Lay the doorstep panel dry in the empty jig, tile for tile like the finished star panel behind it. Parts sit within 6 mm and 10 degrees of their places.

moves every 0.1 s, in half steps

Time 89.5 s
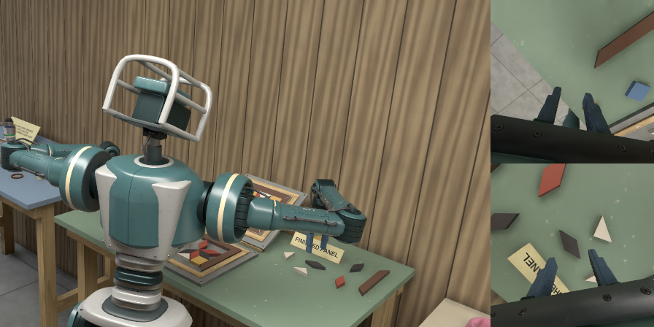C518 R578712678500600499416499445052e584653603 L399705713500600500600500504036e336645670

R507546501
R502528501500502500500
R500514500
hold
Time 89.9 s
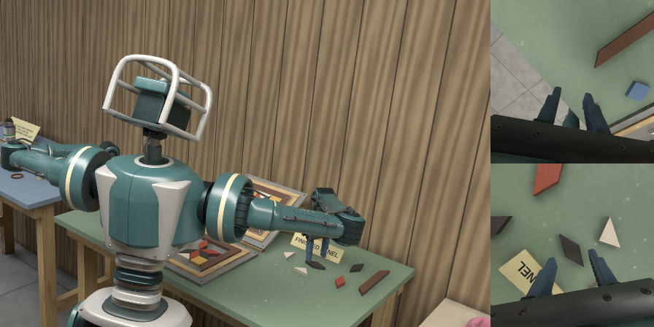C518 R578718679500600499416500446052e584655604 L399705713500600500600500504036e337645670

hold
hold
R500516500500500500490
R501534498
R501532498500498500500
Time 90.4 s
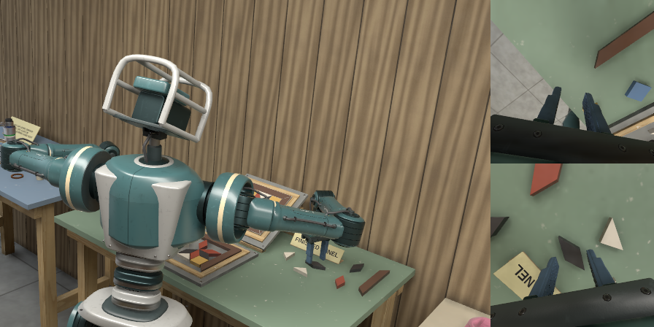C518 R578721678500600499416500446042e584656604 L399705713500600500600500504036e337645670

R500516500500498500484
hold
R500502500
hold
R500498500
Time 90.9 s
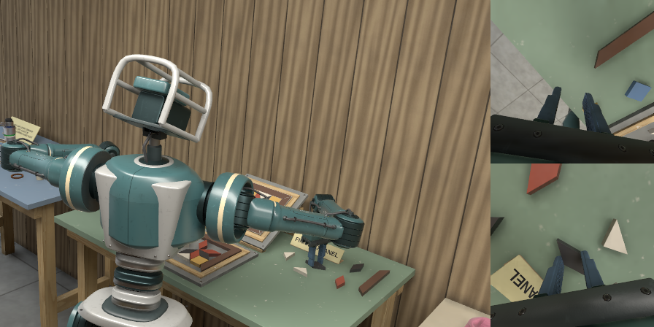C518 R578724678500600499416500446029e583657604 L399705713500600500600500504036e337645670

R500486500
R494470501
R471452505501504498500
R440446509500508500500
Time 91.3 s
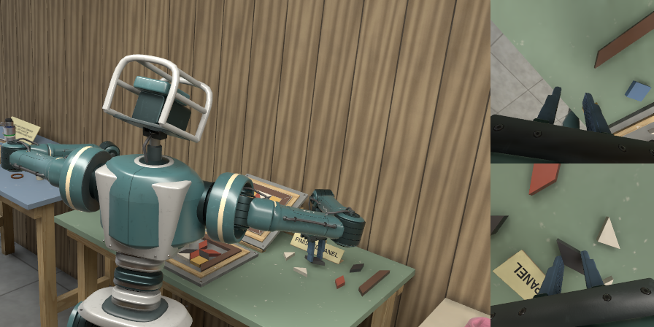C518 R576718679500600500415500447029e584655604 L399705713500600500600500504036e337645670

R412460512500512500500
R394480516500514500500
R387496516500516500500
R384500516499516502500e482510552
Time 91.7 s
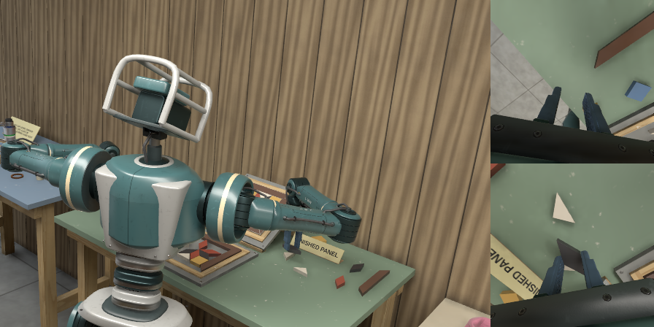C518 R554712682501600500410501455029e582657611 L399705713500600500600500504036e337645670

R385502514499514502500
R384500516500514500500
R384500516500516500500
R385500514500516500500
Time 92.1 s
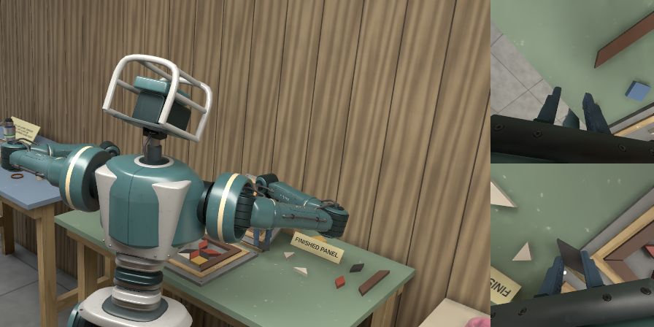C518 R529712685501600500406501466029e575660625 L399705713500600500600500504036e337645670

R385500514500516500500
R385500514499514502500
R385500517500514503500
R387500516502516501500
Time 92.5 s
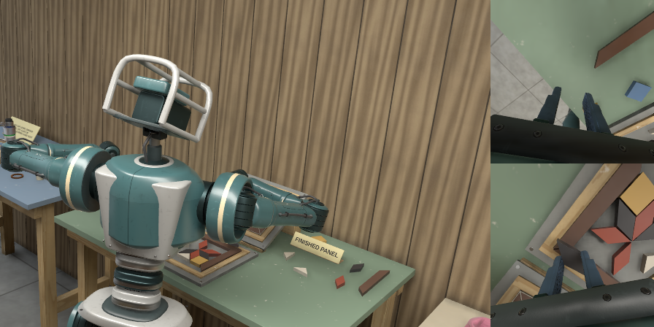C518 R505712689501600500403501476029e563664641 L399705713500600500600500504036e337645670

R387502516500516500500
R389504515500514500500
R403506513500512500500
R423510508500510500500
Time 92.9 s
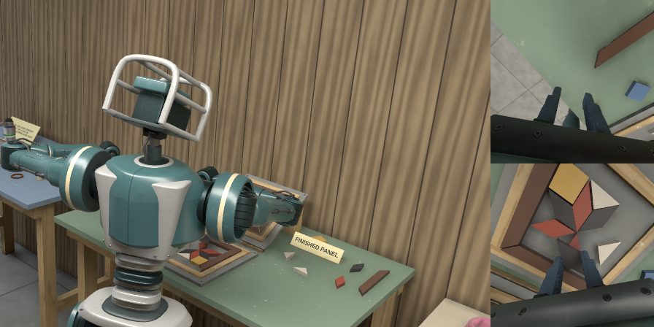C518 R481713692502600500401502487029e546667653 L399705713500600500600500504036e337645670

R456516504
R483520502502502501500
R499514502
hold
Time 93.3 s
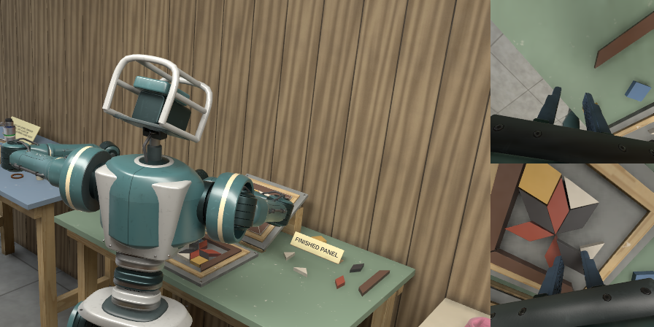C518 R475716692501600500401501490029e541668655 L399705713500600500600500504036e337645670

hold
hold
R502500501
R502504501
R502508501
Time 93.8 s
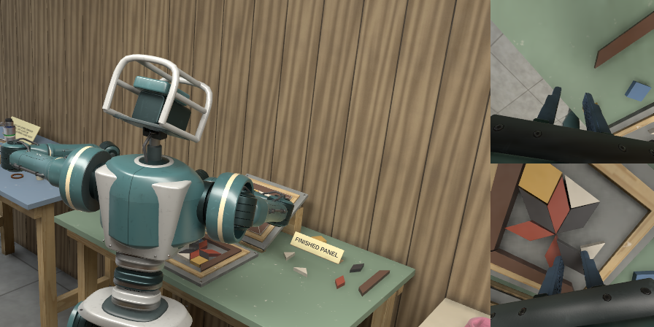C518 R476717693501600501401501489029e541669655 L399705713500600500600500504036e337645670

R502512501
R500512500
R500512500498498499500
hold
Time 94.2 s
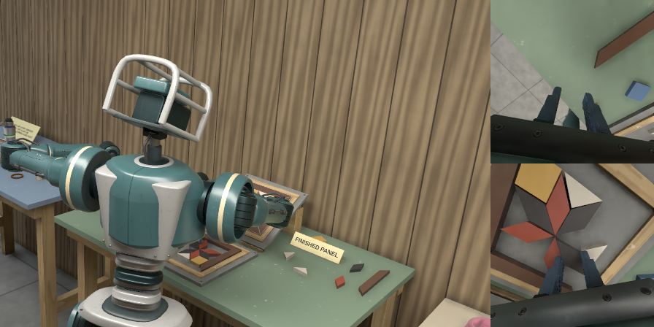C518 R476719693501600500401501489029e541670655 L399705713500600500600500504036e337645670

R500502500
hold
hold
R500502500500500500508
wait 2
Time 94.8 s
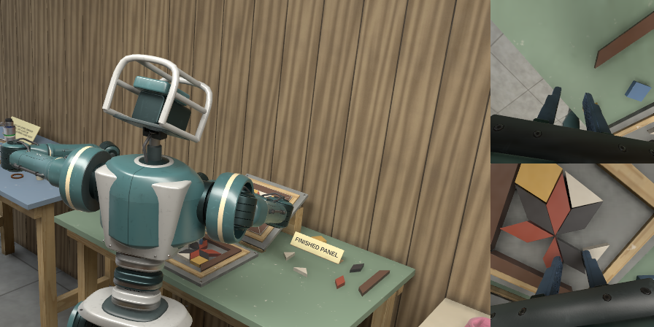C518 R476719693501600500401501488037e541670655 L399705713500600500600500504036e337645670

hold
R500494500
R500476500
R517452501500504500514
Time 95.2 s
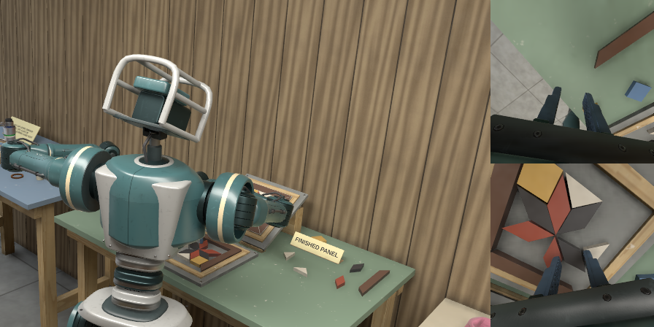C518 R476717693502600500401502488037e541669655 L399705713500600500600500504036e337645670

R544432502500512500500
R577436502500520500500
R602460499500528500500
R620484499500532500500
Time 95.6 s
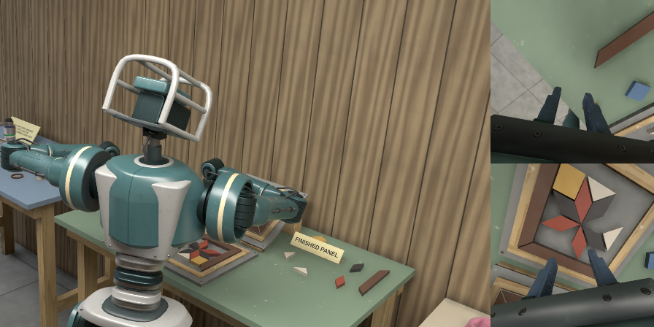C518 R491705693501600500400501503051e552663650 L399705713500600500600500504036e337645670

R624496500500532500500
R624500500500532500500
R624502500500532500500
R624502500500534500500
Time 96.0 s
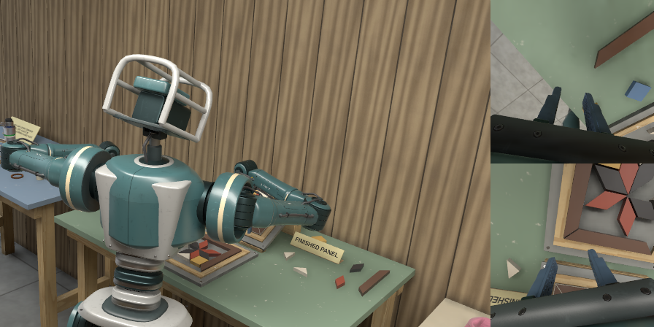C518 R518705693500600500404500527051e567661636 L399705713500600500600500504036e336645670

R624500500498534499500
R623506502498532499500
R621516501500532500500
R605532498501528498500
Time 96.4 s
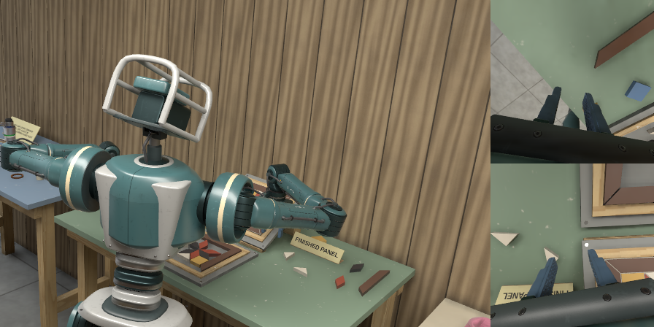C518 R544706693500600500413500550051e576660624 L399705713500600500600500504036e336645670

R577550499501520498500
R546554500498512499500
R520542500
R504526501501502498500
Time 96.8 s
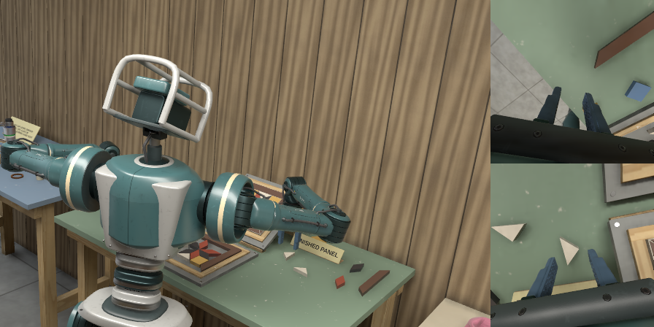C518 R556716693500600499419501559051e577662620 L399705713500600500600500504036e336645670

hold
R500502500
hold
hold
R501518498500498500490
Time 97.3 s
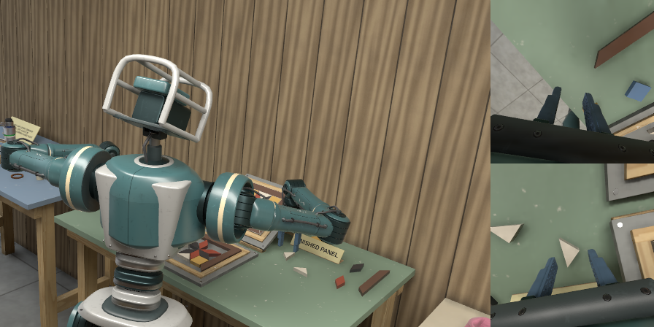C518 R556718693501600500419501559051e577663620 L399705713500600500600500504036e337645670

R502534497
R501532498
R500516500500500500485
R500506500
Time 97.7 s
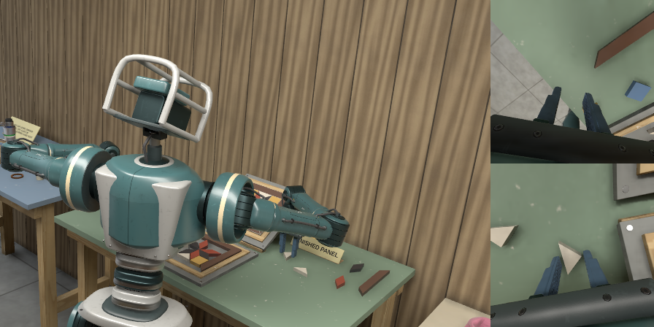C518 R556723692501600500419501558032e576665620 L399705713500600500600500504036e337645670

R500502500
hold
R500498500
R500484500500500500497
R495466496500498500500
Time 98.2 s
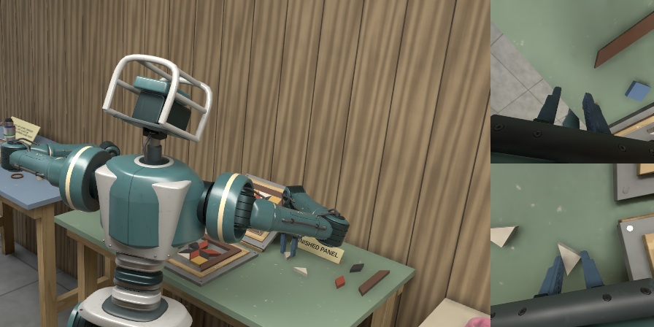C518 R556722692501600499419501558028e577664620 L399705713500600500600500504036e337645670

R478450480500482500500
R455444463500464500500
R433460453500450500500
R419484455500442500500
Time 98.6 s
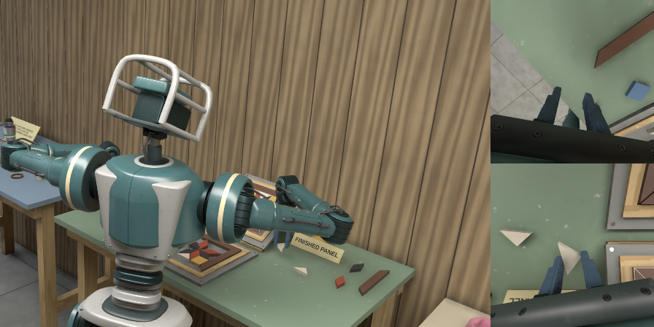C518 R547712686501600500407501538028e579661617 L399705713500600500600500504036e337645670

R407498470499436502500
R399502493499436502500
R398502514499438502500
R399500525500438500500
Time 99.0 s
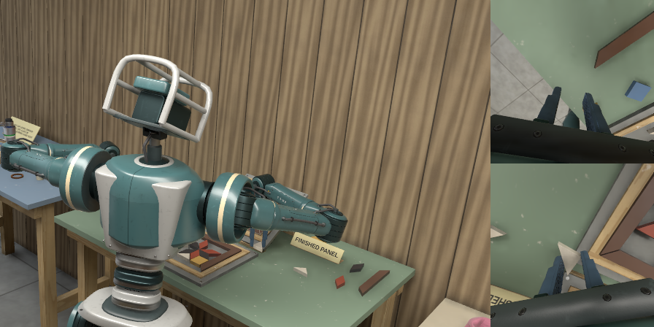C518 R526712683501600500400501491028e574663625 L399705713500600500600500504036e337645670

R403500531500436500500e450500578
R403502533500436500500
R402502535499438502500
R404502532499440502500
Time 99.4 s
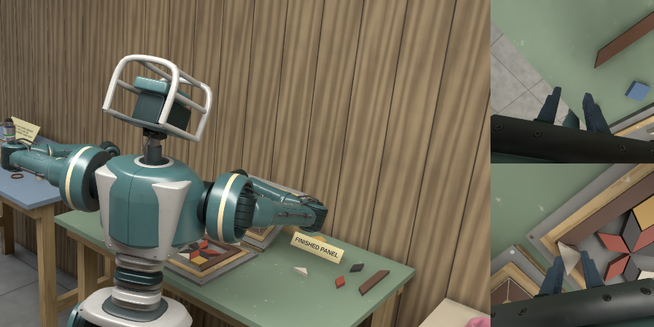C518 R505712690501600499416501446028e562664641 L399705713500600500600500504036e337645670

R417506529502446501500
R433510524502456501500
R459516514502474501500
R484520505500488500500
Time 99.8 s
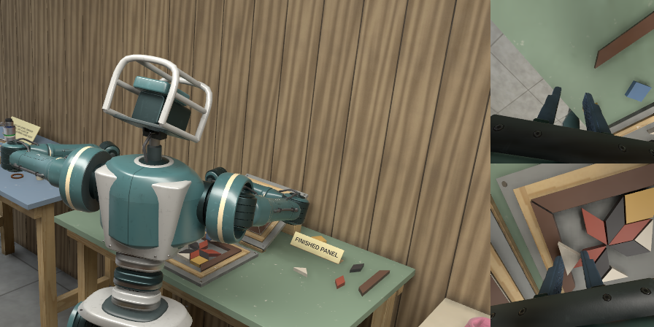C518 R491715695501600500437501422028e551664650 L399705713500600500600500504036e337645670

R497514500
R500504500502500501500
hold
hold
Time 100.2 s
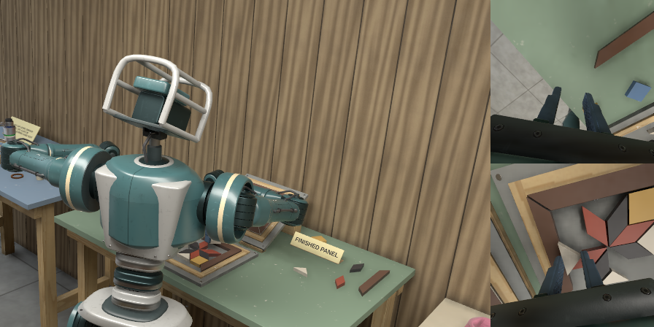C518 R490716695501600500439501421028e551665650 L399705713500600500600500504036e337645670

R499506502
R497510500
R497512500
R499512502
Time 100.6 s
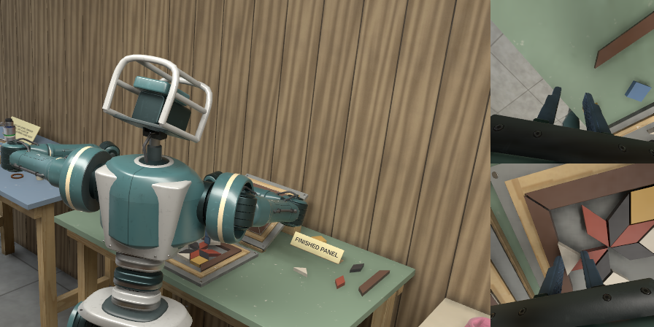C518 R490718695501600500438501421028e551666650 L399705713500600500600500504036e337645670

R499510502
R499506502
hold
hold
R500500500
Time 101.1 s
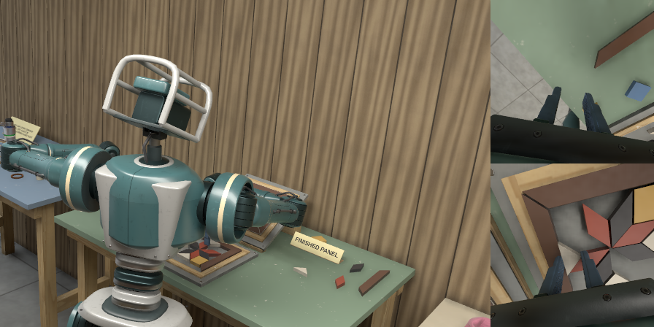C518 R490719696501600500438501421028e550666650 L399705713500600500600500504036e336645670

R500498500500500500508
hold
hold
hold
R500498500
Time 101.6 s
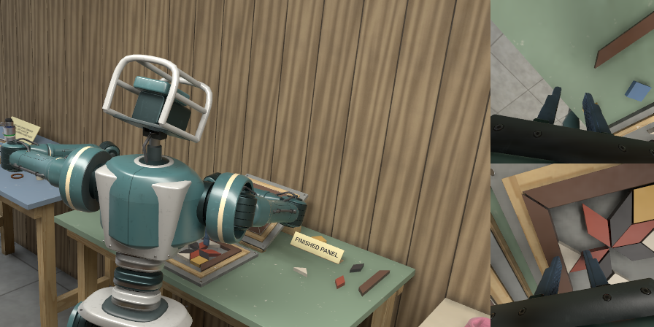C518 R490719696501600500438501421036e550666650 L399705713500600500600500504036e337645670

R503486500
R510472497500500500515
R541466486
R574468474500502500500
